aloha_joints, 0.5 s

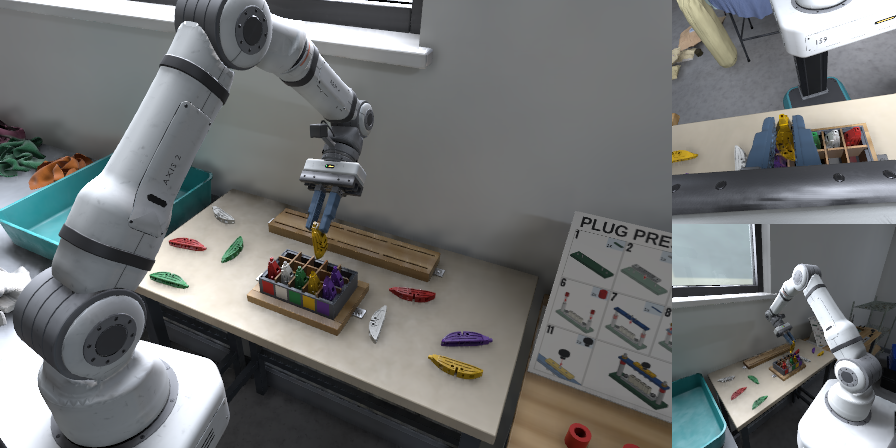R joints 18 40 93 -12 99 -1, 436 -166 188, -80 4 -59, 15 98 -14, 17. Torso joints 533. Base. Camera -243 -420 688, 78 25 -57, 31 -95 0
[0.306, 0.694, 1.629, -0.206, 1.733, -0.013, 0.15, 0.533, 0.000, 0.000, 0.000]

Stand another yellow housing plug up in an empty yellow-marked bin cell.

[0.301, 0.772, 1.615, -0.211, 1.724, -0.010, 0.09, 0.533, 0.000, 0.000, 0.000]
